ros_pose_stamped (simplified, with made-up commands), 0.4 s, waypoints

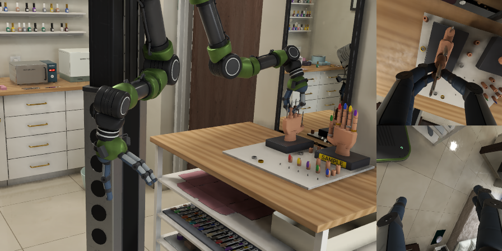R 142 -371 141, 50 0 -87, 87 0 50, 126, tips 0 -75 146, 12 74 147, -12 74 147. L 401 612 186, -11 4 -99, 93 -34 -11, 5, tips 0 11 145, 12 -11 146, -12 -12 146. Base. Camera 708 -1375 637, -36 89 -27, 92 38 4
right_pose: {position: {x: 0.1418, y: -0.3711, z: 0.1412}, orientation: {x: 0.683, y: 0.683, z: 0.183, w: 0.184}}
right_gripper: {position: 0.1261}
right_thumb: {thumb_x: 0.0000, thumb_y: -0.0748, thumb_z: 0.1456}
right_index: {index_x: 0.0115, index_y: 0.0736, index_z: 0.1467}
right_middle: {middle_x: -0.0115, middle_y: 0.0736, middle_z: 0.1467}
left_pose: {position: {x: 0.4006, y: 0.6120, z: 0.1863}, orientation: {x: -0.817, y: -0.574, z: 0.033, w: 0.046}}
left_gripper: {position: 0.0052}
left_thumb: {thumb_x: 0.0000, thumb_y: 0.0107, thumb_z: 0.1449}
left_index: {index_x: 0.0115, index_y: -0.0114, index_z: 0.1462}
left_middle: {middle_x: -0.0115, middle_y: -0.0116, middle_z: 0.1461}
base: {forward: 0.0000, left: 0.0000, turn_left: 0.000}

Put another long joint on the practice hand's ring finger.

right_pose: {position: {x: 0.1421, y: -0.3711, z: 0.1413}, orientation: {x: 0.683, y: 0.683, z: 0.183, w: 0.184}}
left_pose: {position: {x: 0.4005, y: 0.6116, z: 0.1852}, orientation: {x: -0.817, y: -0.574, z: 0.034, w: 0.045}}
left_gripper: {position: 0.0148}
left_thumb: {thumb_x: 0.0000, thumb_y: 0.0162, thumb_z: 0.1451}
left_index: {index_x: 0.0115, index_y: -0.0168, index_z: 0.1463}
left_middle: {middle_x: -0.0115, middle_y: -0.0170, middle_z: 0.1463}
